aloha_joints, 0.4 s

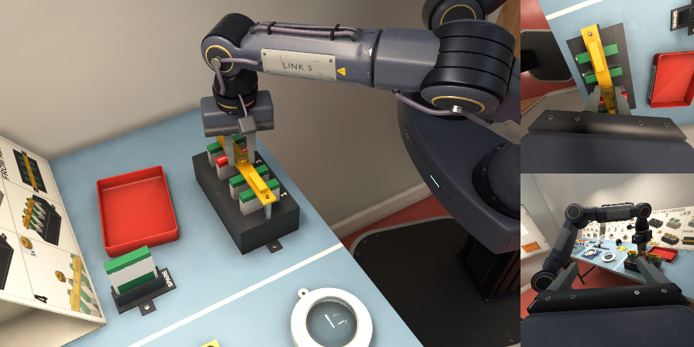R joints 18 -50 -10 139 57 79 91, 223 -141 1185, 55 82 -15, 81 -57 -13, 110. L joints -10 51 24 62 -37 82 -58, 568 42 979, 0 0 -100, 100 -8 0, 23. Torso joints 480. Camera 653 658 1603, -13 -67 -73, -97 22 -3
[-0.182, 0.896, 0.424, 1.078, -0.642, 1.434, -1.008, 0.21, 0.320, -0.867, -0.175, 2.429, 0.990, 1.373, 1.589, 1.00, 0.480]

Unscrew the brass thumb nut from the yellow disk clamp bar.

[-0.256, 0.878, 0.271, 1.075, -0.530, 1.400, -0.144, 0.00, 0.320, -0.867, -0.176, 2.429, 0.989, 1.372, 1.588, 1.00, 0.480]
